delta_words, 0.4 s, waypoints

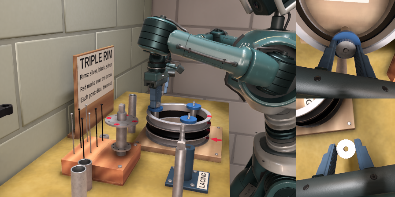R 67 328 1224, -8 87 -49, -99 0 15, 34. L 42 324 1031, 1 100 -2, -42 -1 -91, 34. Base. Camera 456, 1 29 96, 100 -4 0

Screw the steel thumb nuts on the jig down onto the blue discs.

R right 0 close 34 L right 1 down 1 near 1 tipaway 1 cw 27 tipright 1 close 34 B500500500
